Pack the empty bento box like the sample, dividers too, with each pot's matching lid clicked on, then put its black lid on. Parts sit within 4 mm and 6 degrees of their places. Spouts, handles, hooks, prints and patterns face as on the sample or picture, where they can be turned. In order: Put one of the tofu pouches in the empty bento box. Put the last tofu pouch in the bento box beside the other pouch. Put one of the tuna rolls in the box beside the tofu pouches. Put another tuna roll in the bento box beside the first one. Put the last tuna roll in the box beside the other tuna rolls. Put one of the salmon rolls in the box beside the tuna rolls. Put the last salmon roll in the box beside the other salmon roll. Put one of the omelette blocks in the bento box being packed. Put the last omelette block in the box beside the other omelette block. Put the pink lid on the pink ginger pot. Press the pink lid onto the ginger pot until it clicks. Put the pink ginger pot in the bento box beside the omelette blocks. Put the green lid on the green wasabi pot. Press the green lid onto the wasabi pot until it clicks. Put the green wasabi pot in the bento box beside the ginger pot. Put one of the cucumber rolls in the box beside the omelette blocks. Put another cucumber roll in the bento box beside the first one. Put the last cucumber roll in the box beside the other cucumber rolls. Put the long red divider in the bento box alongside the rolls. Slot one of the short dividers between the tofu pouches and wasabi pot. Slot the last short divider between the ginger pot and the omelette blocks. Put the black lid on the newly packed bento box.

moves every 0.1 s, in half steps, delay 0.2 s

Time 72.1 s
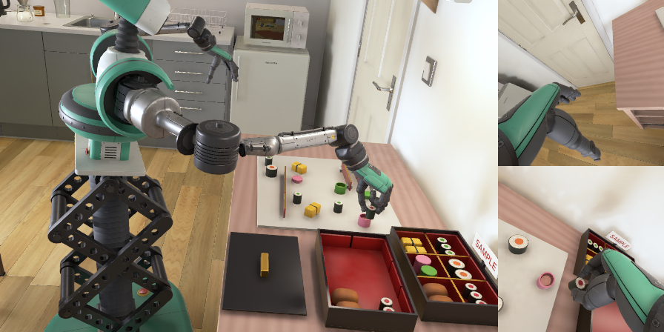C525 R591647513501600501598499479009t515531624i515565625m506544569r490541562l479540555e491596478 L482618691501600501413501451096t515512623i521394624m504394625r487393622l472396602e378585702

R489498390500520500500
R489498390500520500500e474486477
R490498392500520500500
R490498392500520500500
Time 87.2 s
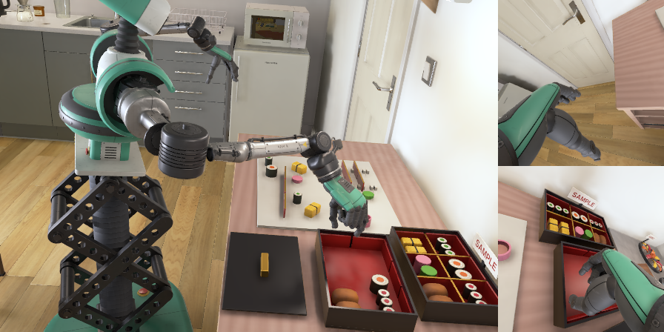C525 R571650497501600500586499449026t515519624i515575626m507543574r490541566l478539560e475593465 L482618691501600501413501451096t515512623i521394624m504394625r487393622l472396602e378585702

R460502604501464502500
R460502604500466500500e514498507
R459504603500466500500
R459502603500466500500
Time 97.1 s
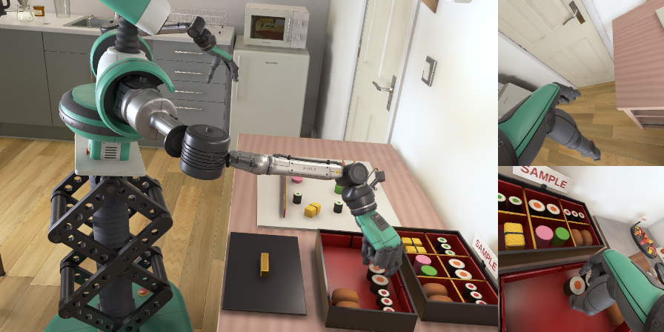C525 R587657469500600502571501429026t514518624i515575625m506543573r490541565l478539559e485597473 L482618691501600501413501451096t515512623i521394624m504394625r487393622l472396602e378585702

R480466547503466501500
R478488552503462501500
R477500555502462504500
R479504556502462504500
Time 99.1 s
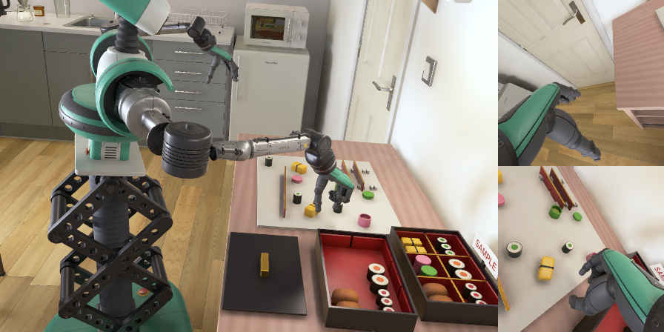C525 R564652524493600496585509552026t514518624i515575625m507543574r490541566l478539560e477594466 L482618691501600501413501451096t515512623i521394624m504394625r487393622l472396602e378585702

R480504551499464503500
R484502541498470501500
R488502527500480500500
R492500517500488500500
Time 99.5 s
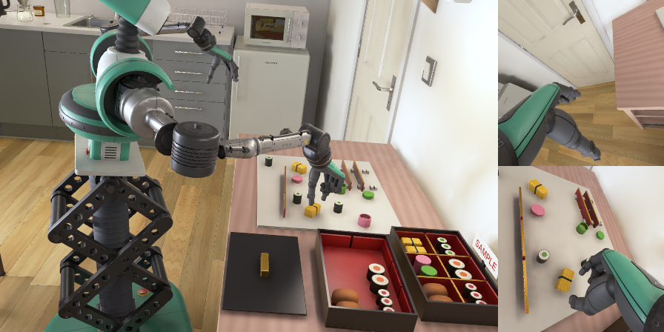C525 R559653535493599492568511573026t514518624i515575625m507543574r490541566l478539560e481594469 L482618691501600501413501451096t515512623i521394624m504394625r487393622l472396602e378585702

hold
hold
hold
R500504500t500494500i500506500
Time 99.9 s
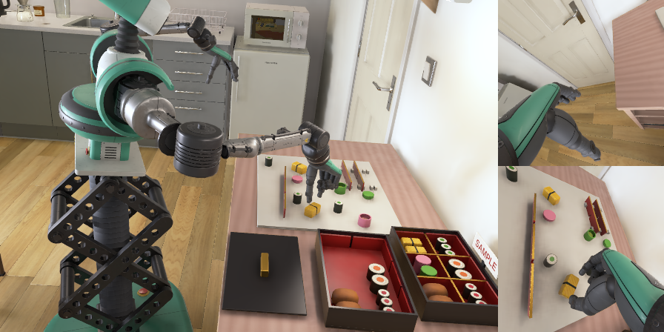C525 R558653538494599491562511578026t514518624i515575625m507543574r490541566l478539560e482595470 L482618691501600501413501451096t515512623i521394624m504394625r487393622l472396602e378585702

R499510498t500491500i500509500
R499514498501500502500
R500514500
R500524500
R500536500t501499500
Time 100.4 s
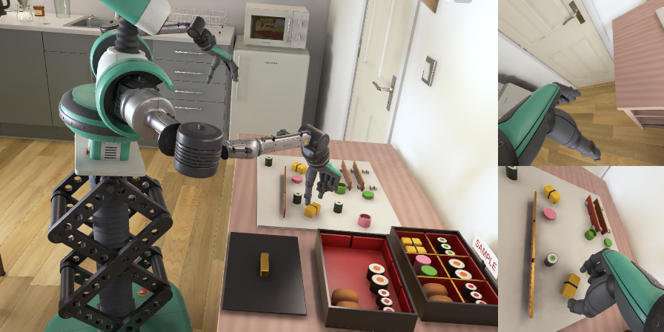C525 R558654538493599491562511578038t514511624i515583625m507543574r490541566l478539560e482595470 L482618691501600501413501451096t515512623i521394624m504394625r487393622l472396602e378585702

R500536500
R500526500
hold
hold
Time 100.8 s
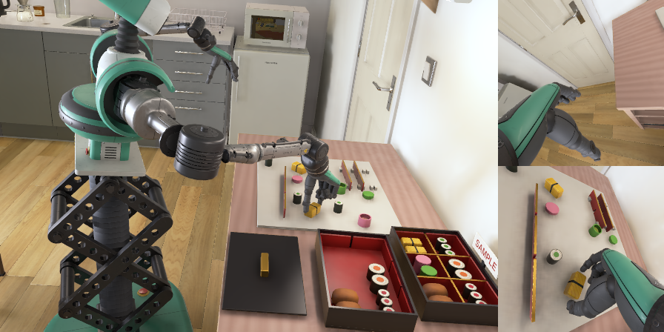C525 R558661538493599491562511578040t515509624i515584625m507543574r490541566l478539560e483596471 L482618691501600501413501451096t515512623i521394624m504394625r487393622l472396602e378585702

hold
R500500500t500505500i500495500
R500500500
Rt500505500i500495500
Rt500504500i500495500
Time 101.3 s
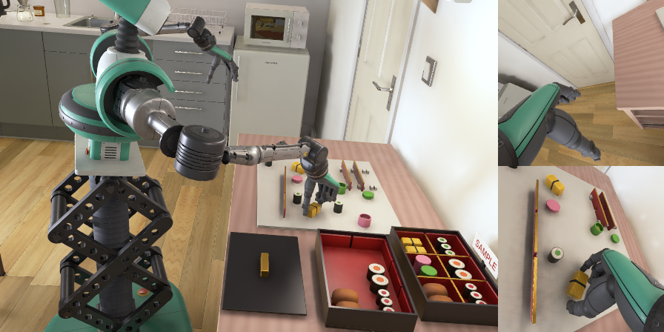C525 R558662538493599491562511578038t515510624i515583625m507543574r490541566l478539560e483597471 L482618691501600501413501451096t515512623i521394624m504394625r487393622l472396602e378585702

Rt500503500i500495500
Rt500499500i500499500
Rt500503500i500497500m500500499r500500499l501500499
Rt500504500i501497500m500500497r500500497l501500498
R500490500t500506500i501496500l501500497
R500476500i500495499m500500497r500500497
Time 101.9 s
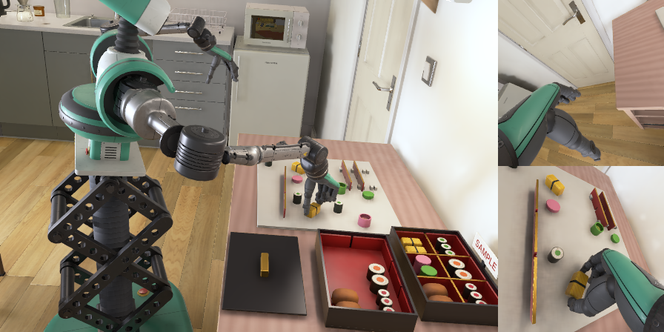C525 R558662538493599491562511578031t515514624i515577625m507543574r490541566l478539560e483597471 L482618691501600501413501451096t515512623i521394624m504394625r487393622l472396602e378585702

R502460490500506500500m500500497l500501498
R507448472500516500500r500501498
R512450455500526500500l500501499
R513468443500534500500
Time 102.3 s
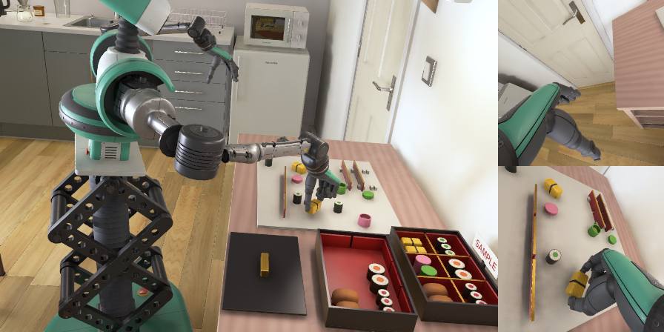C525 R558658537493599491563511577029t515516625i515576625m507544570r490540562l479539556e482596470 L482618691501600501413501451096t515512623i521394624m504394625r487393622l472396602e378585702

R515484438500538500500
R516488435500538500500
R516488435500538500500
R515488438500538500500
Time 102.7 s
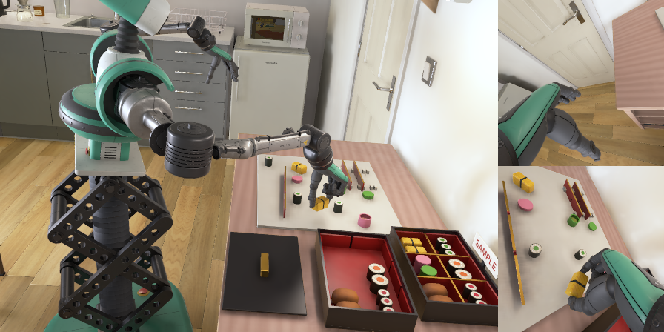C525 R561651526491599494579511561028t515516625i515575625m507543569r490541561l479540555e478594467 L482618691501600501413501451096t515512623i521394624m504394625r487393622l472396602e378585702

R515488438498538501500
R516488435498536501500
R516488435500536500500
R516490435500538500500
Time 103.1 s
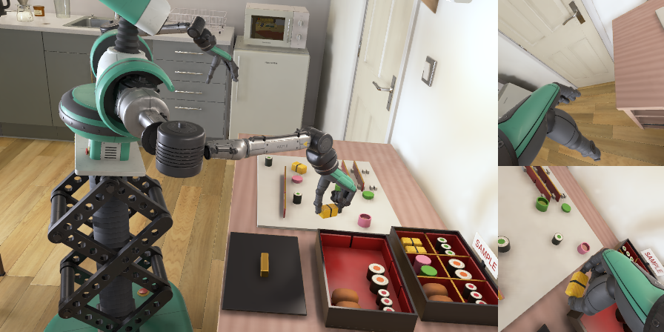C525 R565649513489599497592511537028t515516625i515575625m507543569r490541561l479540555e474592464 L482618691501600501413501451096t515512623i521394624m504394625r487393622l472396602e378585702

R514492439500536500500
R513494443500534500500
R512500455500528500500
R508508470500518500500
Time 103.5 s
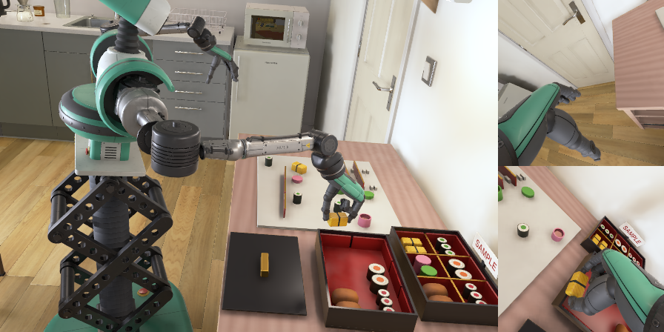C525 R568647499488599500599512511028t515516625i515575625m507543569r490541561l479540555e471592463 L482618691501600501413501451096t515512623i521394624m504394625r487393622l472396602e378585702

R503510483497510499500
R501506493
hold
hold
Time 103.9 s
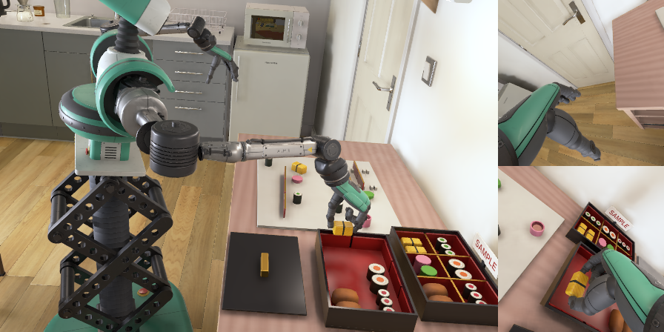C525 R570648492488599502599512496028t515516625i515575625m507543569r490541561l479540555e471592463 L482618691501600501413501451096t515512623i521394624m504394625r487393622l472396602e378585702

R501516502
R503538501501500502500
R500556500
R500560500
